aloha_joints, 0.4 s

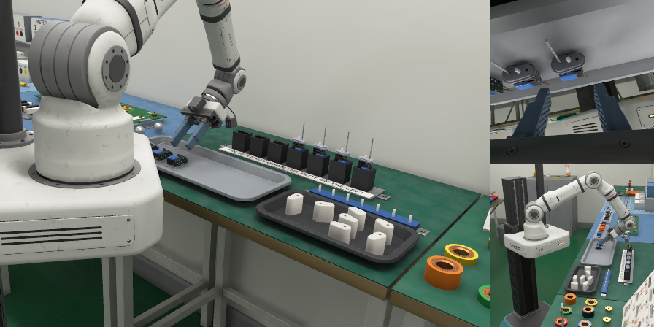R joints -55 58 87 13 85 19, 268 388 855, -61 -47 -63, 53 -84 12, 46. Torso joints 528. Base. Camera 97 -739 1212, 27 90 -33, 96 -26 7
[-0.961, 1.013, 1.520, 0.235, 1.476, 0.325, 0.42, 0.528, 0.000, 0.000, 0.000]

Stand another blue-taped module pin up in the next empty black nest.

[-0.962, 1.021, 1.513, 0.238, 1.479, 0.309, 0.42, 0.528, 0.000, 0.000, 0.000]
